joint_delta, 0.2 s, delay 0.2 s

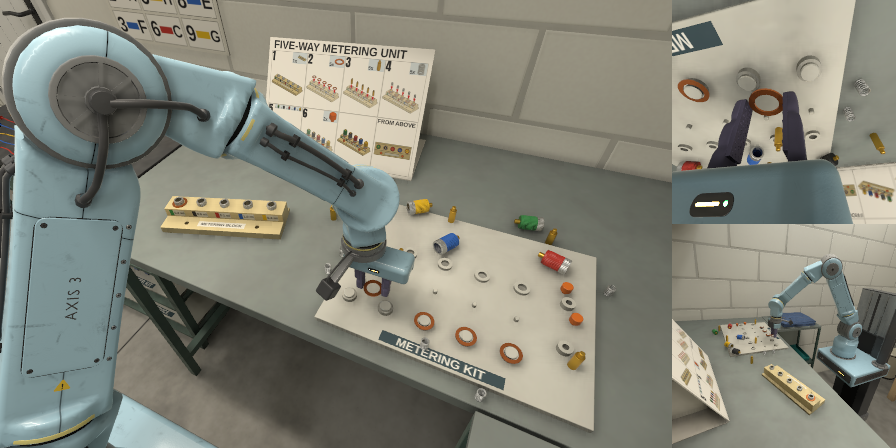R joints 1 29 -27 113 6 49 -52, 483 -167 67, 0 0 -100, 0 100 0, 33. Torso joints 446. Base. Camera 118 -313 599, 63 33 -70, 42 -91 -5

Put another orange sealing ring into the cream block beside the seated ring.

R354479482511495510627497 B500500500
